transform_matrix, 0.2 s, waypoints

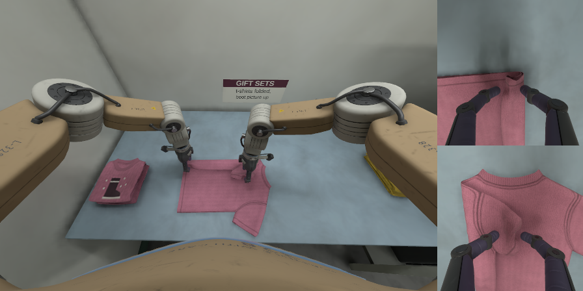R 391 -116 39, 0 0 -100, -100 0 0, 37, tips 0 -27 146, 0 26 146. L 445 139 32, 9 0 -100, 100 0 9, 34, tips 0 26 146, 0 -25 146. Base. Head 0 52. Camera 95 0 620, 61 0 -79, 0 -100 0
right matrix: 0.002 -1.000 0.000 0.391 -1.000 -0.002 -0.001 -0.116 0.001 0.000 -1.000 0.039; gripper: 0.037; thumb: 0.000 -0.027 0.146; index: 0.000 0.026 0.146
left matrix: -0.002 0.996 0.087 0.445 1.000 0.002 -0.001 0.139 -0.001 0.087 -0.996 0.032; gripper: 0.034; thumb: 0.000 0.026 0.146; index: 0.000 -0.025 0.146
base: 0.000 0.000 0.000
head: 0.002 0.908

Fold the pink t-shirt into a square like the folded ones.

right matrix: 0.001 -1.000 -0.001 0.388 -1.000 -0.001 -0.001 -0.117 0.001 0.001 -1.000 0.040; thumb: 0.000 -0.027 0.145
left matrix: -0.002 0.998 0.068 0.442 1.000 0.002 -0.001 0.139 -0.001 0.068 -0.998 0.034; gripper: 0.033; index: 0.000 -0.024 0.146
